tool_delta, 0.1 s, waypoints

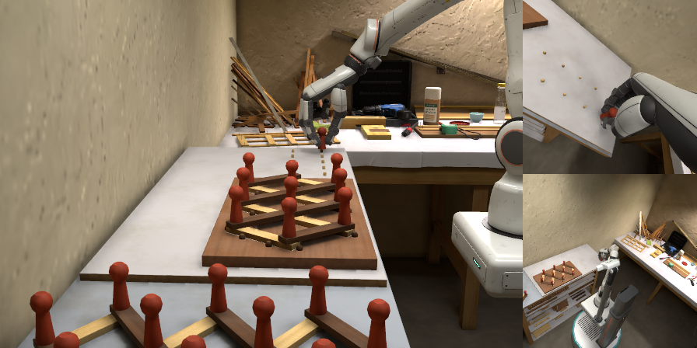R 158 313 1577, 0 100 1, -100 0 6, 6, tips 22 52 176, 34 80 177, 9 78 178, -14 57 90, -30 56 81. Base. Camera 363, 0 25 97, 100 1 0

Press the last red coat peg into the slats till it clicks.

R502500483500500501494t501516495i498491497m499491496r500500497l501501497 B500500500
